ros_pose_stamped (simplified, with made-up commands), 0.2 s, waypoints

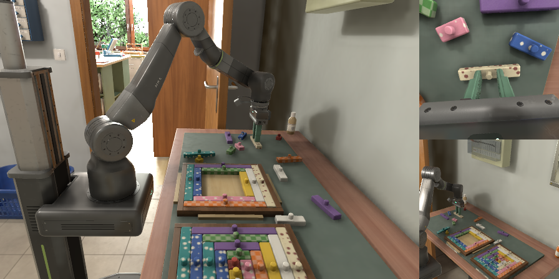R 574 246 45, 0 0 -100, -4 100 0, 26. Base. Camera 326 -776 427, 5 93 -36, 100 -4 4
pose: {position: {x: 0.5737, y: 0.2464, z: 0.0450}, orientation: {x: 0.022, y: -1.000, z: 0.002, w: 0.001}}
gripper: {position: 0.0261}
base: {forward: 0.0000, left: 0.0000, turn_left: 0.000}

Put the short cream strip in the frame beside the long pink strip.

pose: {position: {x: 0.5732, y: 0.2462, z: 0.0449}, orientation: {x: 0.022, y: -1.000, z: 0.000, w: 0.000}}
